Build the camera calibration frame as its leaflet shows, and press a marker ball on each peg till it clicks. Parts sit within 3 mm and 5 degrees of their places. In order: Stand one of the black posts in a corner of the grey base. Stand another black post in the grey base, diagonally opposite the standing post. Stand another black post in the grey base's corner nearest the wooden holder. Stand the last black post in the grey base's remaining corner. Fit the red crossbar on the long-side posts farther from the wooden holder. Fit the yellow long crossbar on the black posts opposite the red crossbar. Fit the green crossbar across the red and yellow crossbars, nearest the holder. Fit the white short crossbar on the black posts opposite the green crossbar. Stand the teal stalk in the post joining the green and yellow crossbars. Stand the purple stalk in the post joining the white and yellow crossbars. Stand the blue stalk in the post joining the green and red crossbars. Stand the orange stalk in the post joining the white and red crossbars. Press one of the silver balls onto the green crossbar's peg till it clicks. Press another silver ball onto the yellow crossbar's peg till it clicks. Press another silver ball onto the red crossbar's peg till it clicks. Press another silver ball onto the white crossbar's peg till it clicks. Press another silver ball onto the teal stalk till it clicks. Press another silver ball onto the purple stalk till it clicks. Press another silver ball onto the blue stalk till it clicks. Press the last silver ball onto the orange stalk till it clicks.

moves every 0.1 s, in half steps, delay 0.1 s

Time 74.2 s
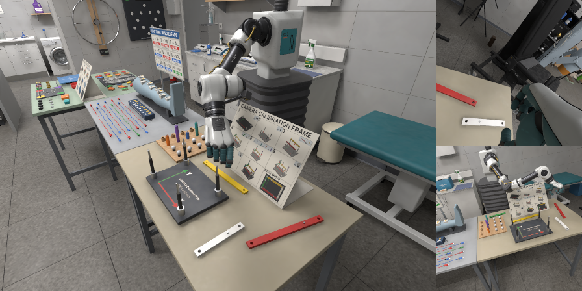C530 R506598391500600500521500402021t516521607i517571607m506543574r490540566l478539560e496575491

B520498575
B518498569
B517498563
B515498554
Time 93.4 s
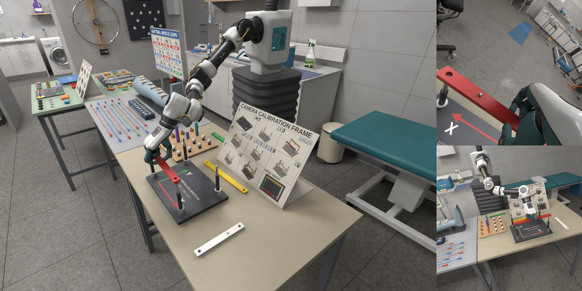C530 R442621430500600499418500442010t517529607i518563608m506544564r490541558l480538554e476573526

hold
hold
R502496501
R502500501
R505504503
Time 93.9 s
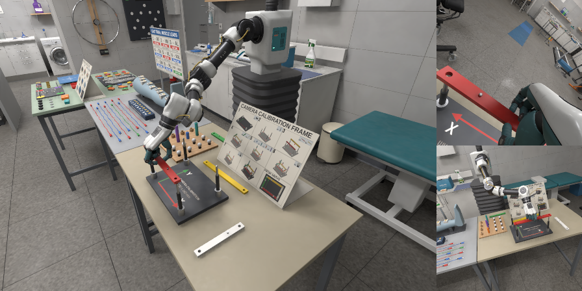C530 R442622430501600499419500442010t517529607i518563608m506544564r490541558l480538554e476573526

R505506503
R503506503
R502506501
R501504504
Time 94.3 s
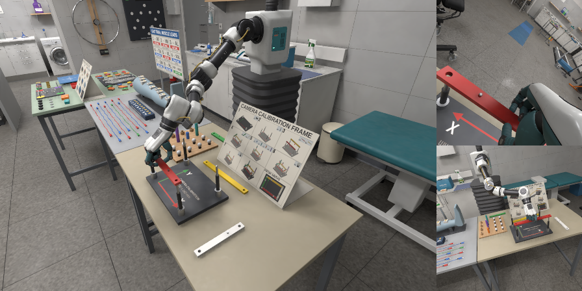C530 R442624429501600499419500442010t517529607i518563608m506544564r490541558l480538554e477574526

R503504503
R503502503
hold
hold
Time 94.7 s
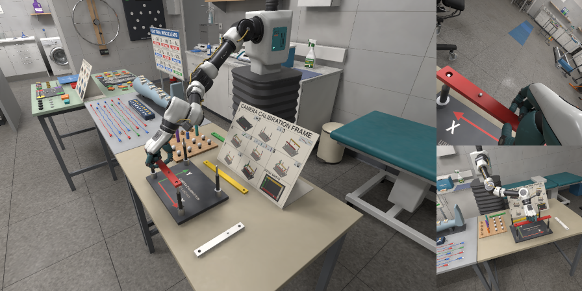C530 R442626430501600499419500442010t517529607i518563608m506544564r490541558l480538554e478575525

hold
R500502502
R501512504500498500500
R501522504
R501528504
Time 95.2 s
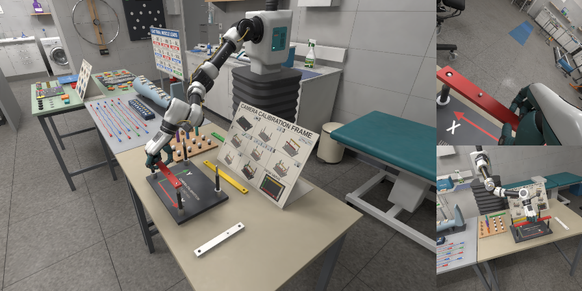C530 R442627429501600499419500442010t517529607i518563608m506544564r490541558l480538554e479575525

R501528504
R503524503
R503516503
R503508503
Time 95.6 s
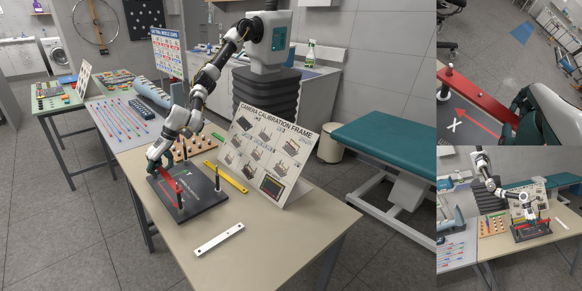C530 R442633430501600499419500441010t517529607i518563608m506544564r490541558l480538554e482577524

hold
R500496502
hold
hold
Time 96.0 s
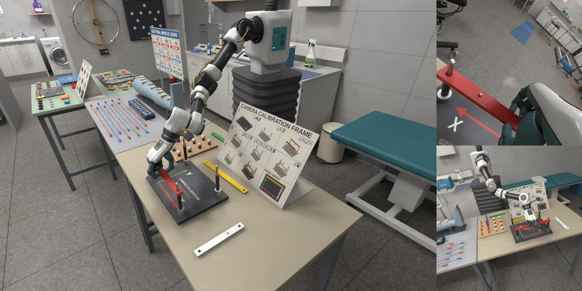C530 R442635429501600499419500441010t517529607i518563608m506544564r490541558l480538554e483578524

hold
R503496503t500506497i501493497l500499500
Rt500500501i500499500l500500501
Rt500498500i500502500l500501500
Rt500495501i500504500l500501500
Rt499493498i499509499m500500503r500500502l500500501
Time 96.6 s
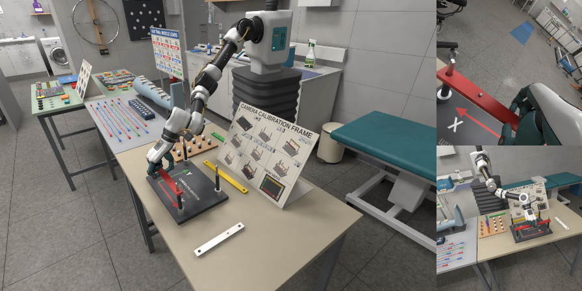C530 R442635429501600499419500441011t517528608i517564609m506544564r490541557l479538554e483578523

Rt499492499i499508499m500500506r500499504l500500503
Rt499497499i499505499m500500506
Ri500501500m500500506r500500506l500501503
Rt500502500m500500504l500500503
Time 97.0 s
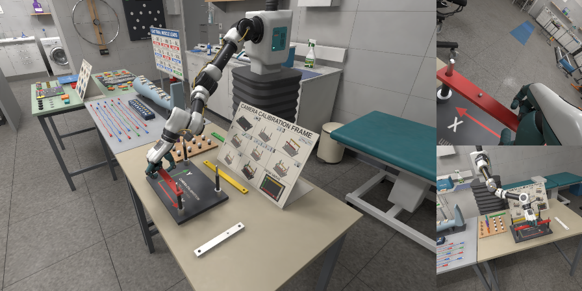C530 R442635429501600499419500441023t516520606i517573608m506543569r491540561l479539556e483578523

Rm500500503l500500502
R501488504r499500502
R501476504
R505466503498496500500m500500501
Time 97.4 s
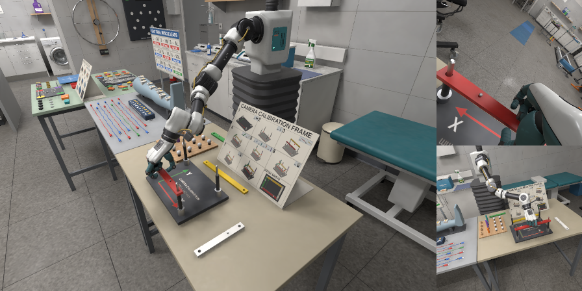C530 R442635429501600499419500441021t516522606i517572608m506543574r490540565l478539559e483578524

R515462502498486500500
R528470503500474500500
R536478504502464500500
R542490504500460500500
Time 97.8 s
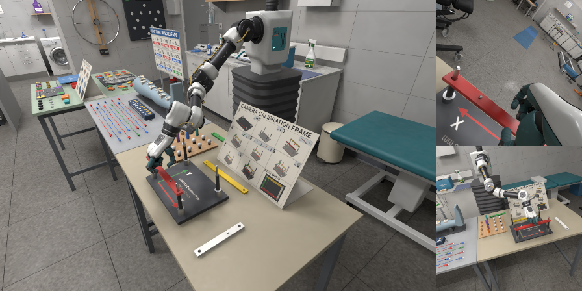C530 R444629429501600499424500435021t516522606i517572608m506543574r490540566l478539559e477576527

R544494502500458500500
R544496504500458500500
R546494503500458500500
R545496507500458500500
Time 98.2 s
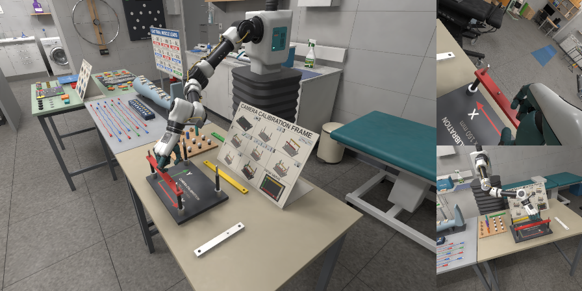C530 R452628430501600499445500416021t516522606i517572608m506543574r490540566l478539559e472573532

R544496510500458498500
R542496512500458498500
R543496516500458500500
R542496519500458500500
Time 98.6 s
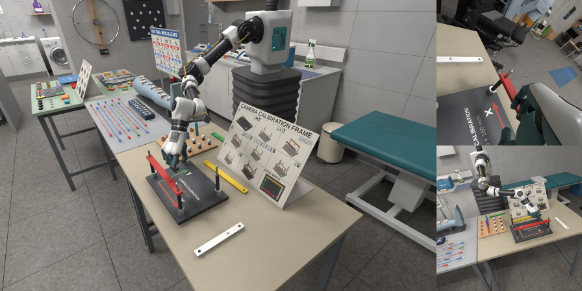C530 R461628431501600499471500404021t516522606i517572608m506543574r490540566l478539559e467569536

R540496521500458500500
R539496523501458498500
R537496526501458498500
R534498529500458500500
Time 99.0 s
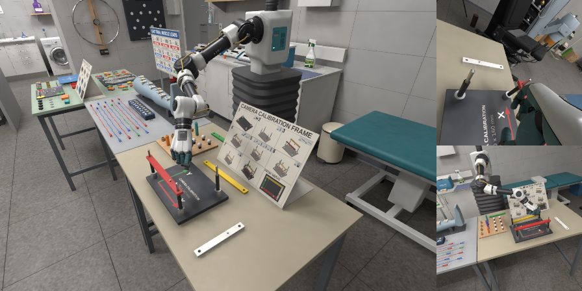C530 R468628435501600500499500400021t516522606i517572608m506543574r490540566l478539559e462562538

R532500531500458500500
R531504534500458500500
R528508532500458500500
R527514535500458500500
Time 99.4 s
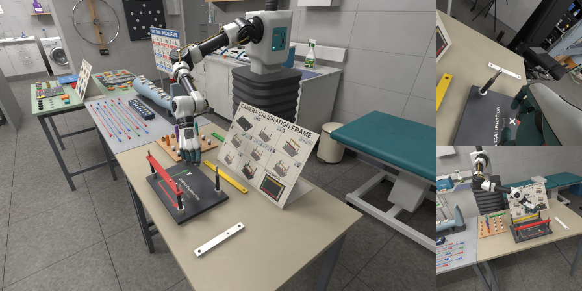C530 R474629440501600500527500404021t516522606i517572608m506543574r490540566l478539559e458552538

R523516534502458500500
R518518533502458500500
R518522533500458500500
R516524533500458500500
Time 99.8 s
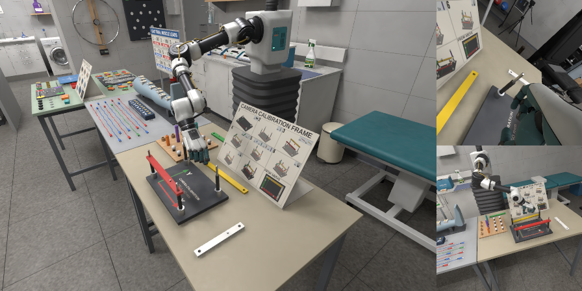C530 R478633446500600500553500415021t516522606i517572608m506543574r490540566l478539559e457549537

R514524532500458500500
R512526532500456498500
R512528530500456500500
R509528529500458500500
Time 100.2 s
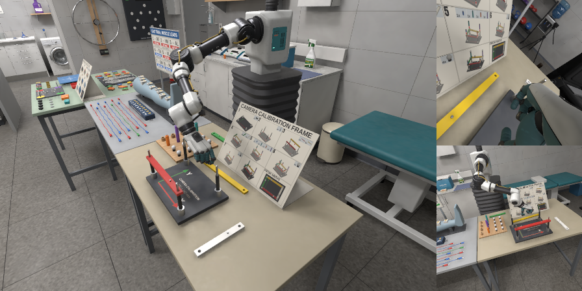C530 R481639452501600500575500434021t516522606i517572608m506543574r490540566l478539559e459555538

R509530529500458500500
R507530529500458500500
R507528529500458500500
R507528529500458502500
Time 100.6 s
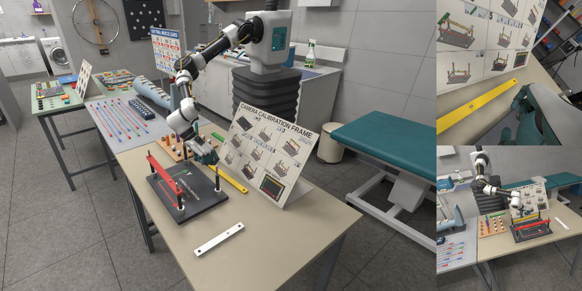C530 R482645457501600500591499458021t516522606i517572608m506543574r490540566l478539559e463564538

R507528529500458502500
R508522523500466500500
R505510513
hold
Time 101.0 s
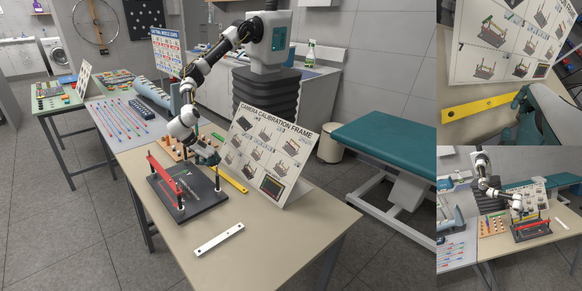C530 R483651462501600500599499484021t516522606i517572608m506543574r490540566l478539559e469572536

hold
hold
B507498500
B518496501
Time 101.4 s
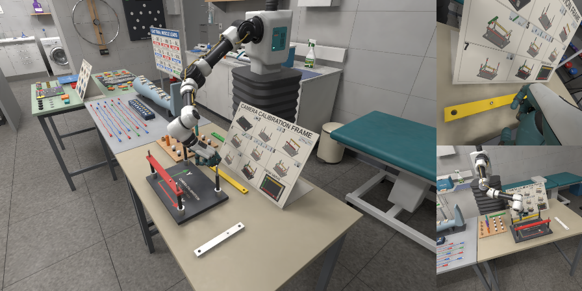C530 R483651463501600500599499486021t516522606i517572608m506543574r490540566l478539559e469572536

B528494501
R506502490502500501500 B531493501
B525494501
B514497501
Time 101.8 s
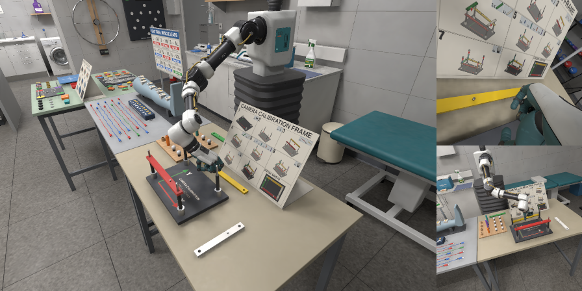C530 R486652450500600501599500486021t516522606i517572608m506543574r490540566l478539559e472573525

hold
hold
hold
hold
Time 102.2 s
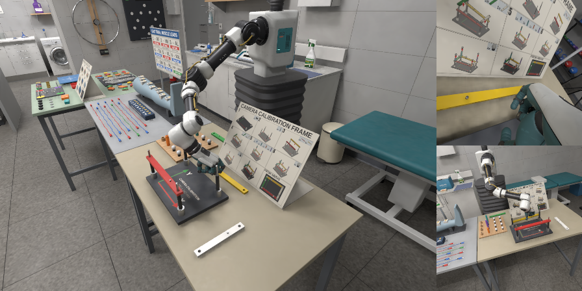C530 R487651450500600500599500486021t516522606i517572608m506543574r490540566l478539559e471572522

hold
hold
hold
hold
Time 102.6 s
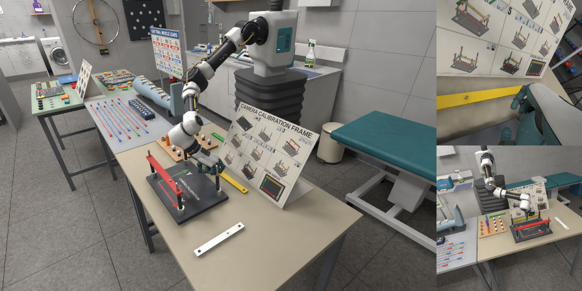C530 R487652449500600501599500486021t516522606i517572608m506543574r490540566l478539559e473572522

hold
R511494512500484500500
R521496518500470500500
R530496520500460500500
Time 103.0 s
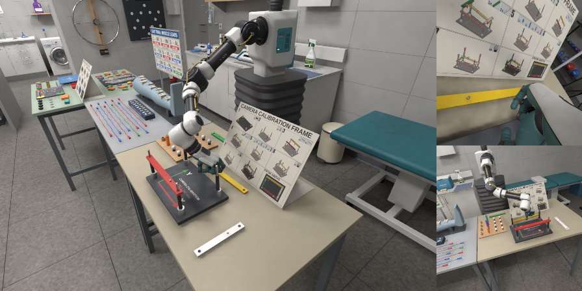C530 R488651450500600501600500492021t516522606i517572608m506543574r490540566l478539559e473573522

R530496521500458500500
R528496522500458500500
R526496522500460500500
R526496522500460500500
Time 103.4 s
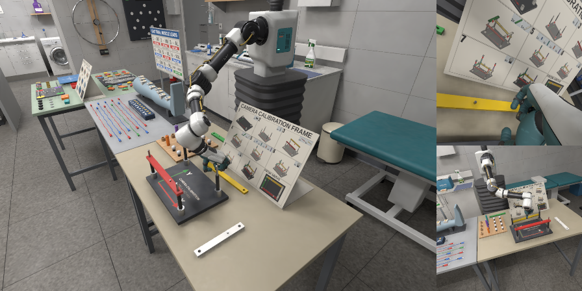C530 R493651454500600500598500520021t516522606i517572608m506543574r490540566l478539559e476576520

R528496522500460500500
R528498522500460500500
R526500522500460500500
R521508519500464500500
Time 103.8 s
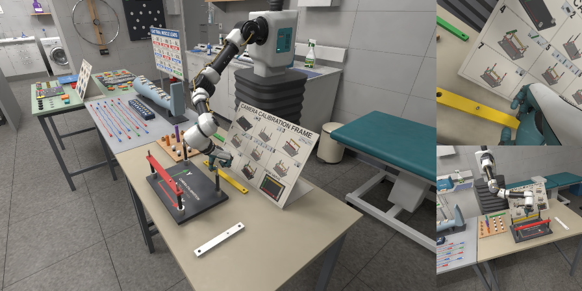C530 R498652458500600500589500546021t516522606i517572608m506543574r490540566l478539559e480580519

R518516514500468500500
R511524510500480500500
R505524503
hold
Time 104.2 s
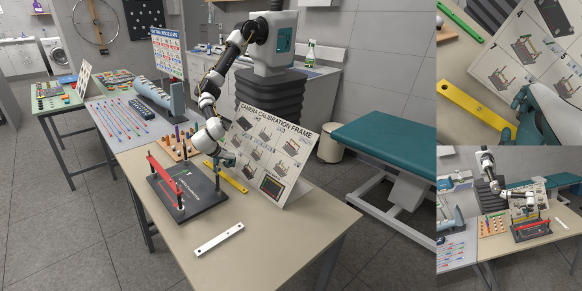C530 R501656460501600500579499561021t516522606i517572608m506543574r490540566l478539559e486584518

R502504501
hold
hold
hold
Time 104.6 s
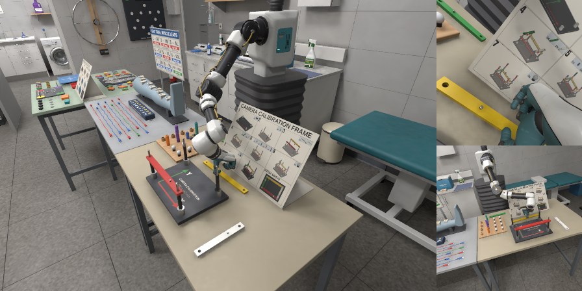C530 R501657460501600500579499561021t516522606i517572608m506543574r490540566l478539559e488586518

hold
hold
R502496500
hold
R502498500
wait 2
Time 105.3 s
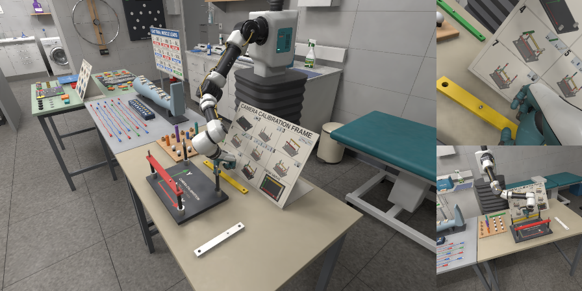C530 R501657460501600500579499561021t516522606i517572608m506543574r490540566l478539559e488586517

hold
R500498502
R500502502
R500506502
R502510501500500502500
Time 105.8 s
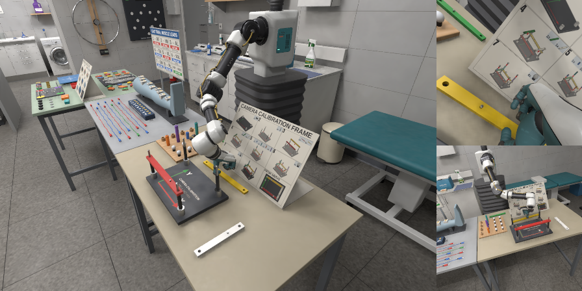C530 R501658460501600500579499561021t516522606i517572608m506543574r490540566l478539559e489586517

R502510501
R502508501
R500508502
R502508501
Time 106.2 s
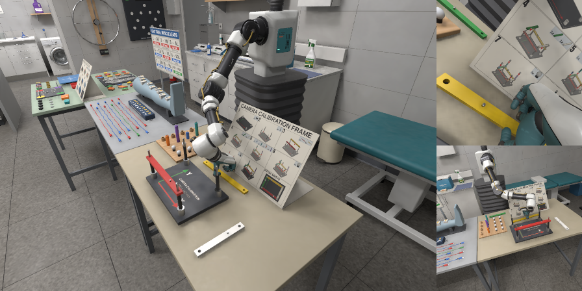C530 R501660460500600500579500561021t516522606i517572608m506543574r490540566l478539559e491587516

R502510501
R502508501
R500508502
R500508502
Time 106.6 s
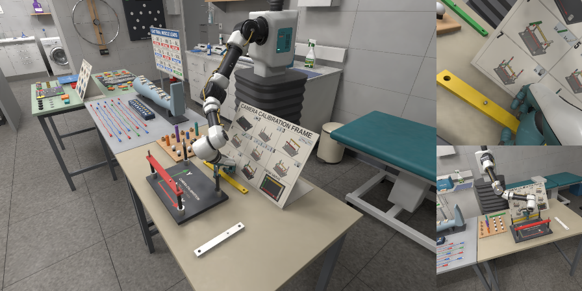C530 R501663460500600500579500561021t516522606i517572608m506543574r490540566l478539559e493588515

R502510501
R502510501
R502506501
R500494502
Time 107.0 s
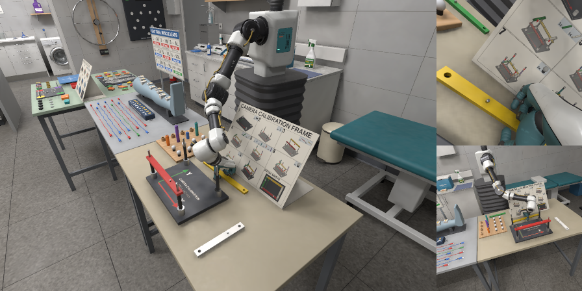C530 R501665460500600500579500561021t517522606i517572607m506543574r490540566l478539559e495588514

hold
hold
hold
hold
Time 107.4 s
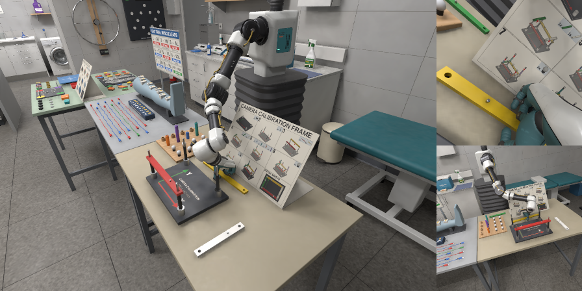C530 R500665460500600500579500561021t517522606i517572608m506543574r490540566l478539559e494588514

hold
Rt501505500i501495500
hold
Ri500495500
Ri500495500
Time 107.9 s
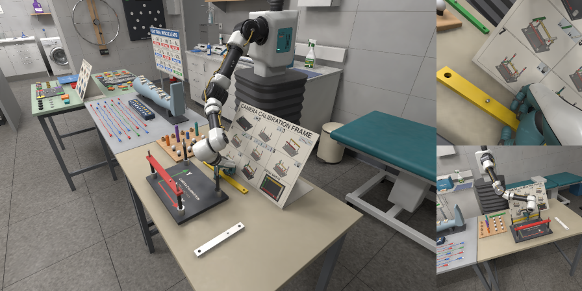C530 R500665460500600500579500561016t517525606i518569608m506543574r490540566l478539559e494588515

Rt500501500i500495500
Rt500501500i501495500
Rt500503500i500499500
R502498501t500502499i501497498m500500499
Rt500507497i501492496m500500497r500500497l501501498
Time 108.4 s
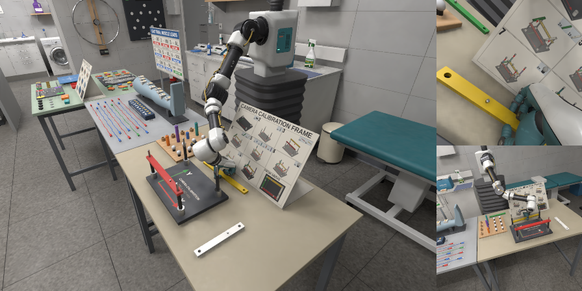C530 R501665460500600500579500561011t517527607i518564608m506543574r490540566l478539559e494588515

R502500501t501511495i502488494
Rm500500497l501501497
Rt501512495i502487494m500500497r500500497
Rm500500497l500500498
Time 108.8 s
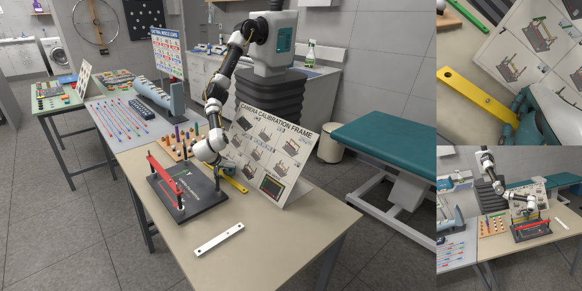C530 R500665460500600500579500561010t517529606i518564608m507543571r490540563l479540557e495588514

Rm500500497r500500497l500500498
hold
Rm500500497r500501497l501501498
hold
Rm500500497r500501497l502498500
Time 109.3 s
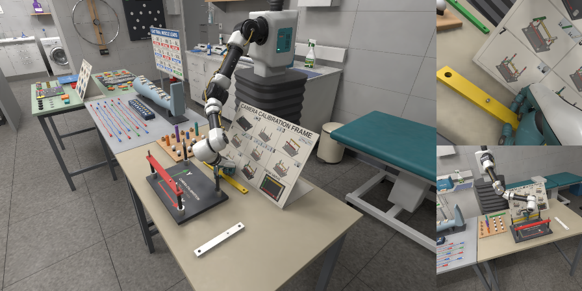C530 R500665460500600500579500561010t517529606i518564608m507543567r490540560l479540554e495588514

hold
Rr500500499l501498501
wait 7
R502488501
R502476501
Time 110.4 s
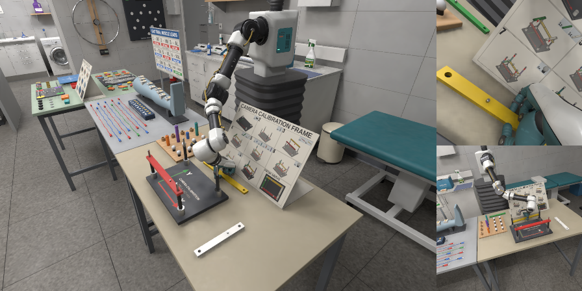C530 R500665460500600500579500561010t517529606i518564608m507543564r490541558l479538554e495588514

R500458502
R497444505
R484428512498502500500
R468418520
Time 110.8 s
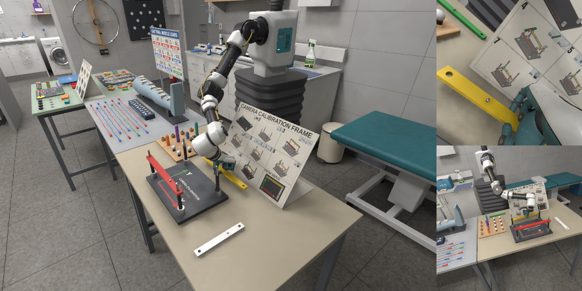C530 R500657460500600500579500561010t518529607i518563608m507543564r490541558l479538554e490586517

R451412526500504500500
R441410529
R438408517502504500500
R443406502
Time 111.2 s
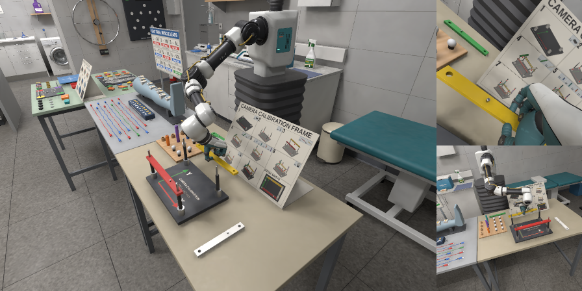C530 R490641465499600500580501559010t518529607i518564608m507543564r490541558l479538554e471571522

R449404477500504500500
R456408462500504500500
R461416450
R467430450500502500500
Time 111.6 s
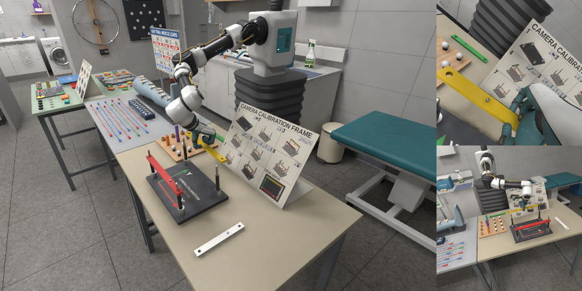C530 R480624459499600500582501557010t518529607i518564608m507543564r490541558l479538554e464554519

R478462462
R488492478
R498514492
R502518500
